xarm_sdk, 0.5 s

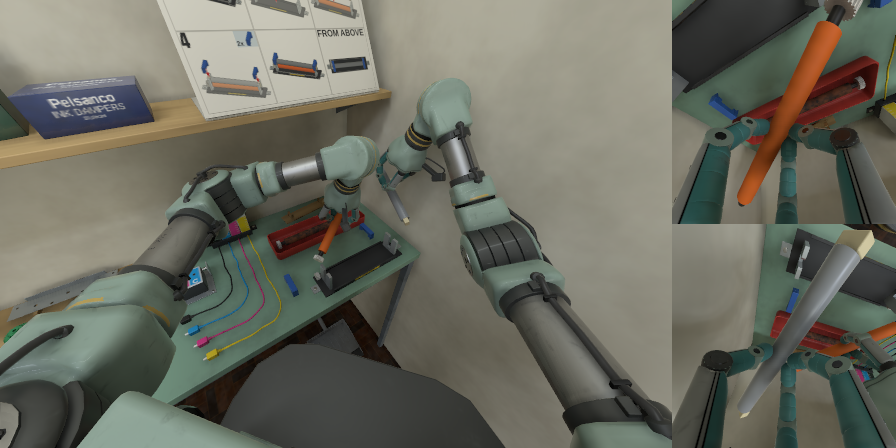R 658 31 228, 26 31 -91, -59 80 10, 15, tips 0 -23 146, 6 10 142, -6 10 142. L 581 157 144, 30 25 -92, -75 65 -7, 17, tips 0 14 143, 21 -14 147, -9 1 141. Base. Head 16 42. Camera 108 24 559, 71 20 -67, 27 -96 0
right.set_servo_cartesian([657.6, 30.6, 228.3, 173.7, 23.2, -146.0])
right.set_gripper_position(87)
right.move_thumb(0.0, -23.0, 145.9)
right.move_index(6.2, 9.6, 141.8)
right.move_middle(-6.2, 9.7, 141.5)
left.set_servo_cartesian([581.3, 156.5, 144.1, -175.8, 22.7, -129.4])
left.set_gripper_position(100)
left.move_thumb(0.0, 14.2, 143.1)
left.move_index(20.9, -14.4, 146.5)
left.move_middle(-9.5, 1.1, 140.6)
base.move(0.0, 0.0, 0.0)
head.move(15.6, 42.0)

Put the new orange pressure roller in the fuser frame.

right.set_servo_cartesian([657.6, 30.2, 228.3, 173.7, 23.2, -146.0])
right.set_gripper_position(0)
right.move_thumb(0.0, -5.0, 137.1)
right.move_index(2.2, -4.3, 135.8)
right.move_middle(-3.2, -1.3, 137.5)
left.set_servo_cartesian([544.0, 79.8, 108.1, -185.8, 19.9, -160.6])
left.set_gripper_position(10)
left.move_thumb(0.0, 8.4, 140.1)
left.move_index(1.9, 1.0, 135.4)
left.move_middle(-1.5, -1.9, 137.5)
base.move(0.1, 0.1, 0.0)
